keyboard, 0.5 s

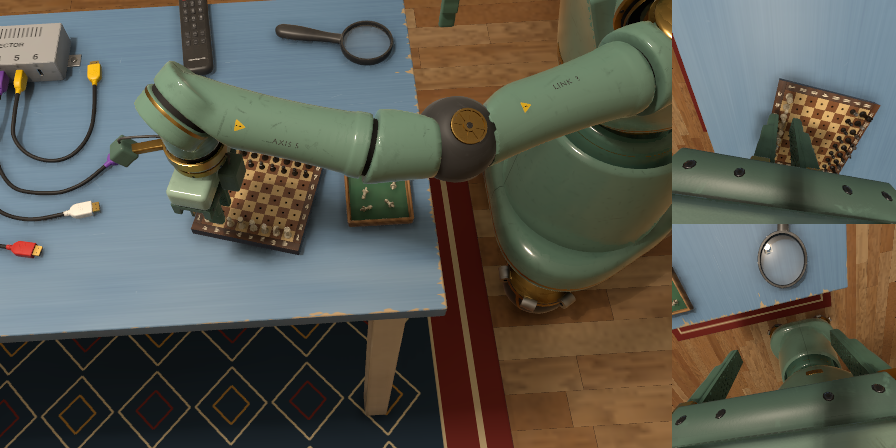R 133 686 735, 0 100 0, -6 0 100, 110. L -167 759 426, 1 100 0, 22 0 98, 16. Camera 1600, -2 88 47, 100 2 0

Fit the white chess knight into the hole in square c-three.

L> a6 f3 w2 e1
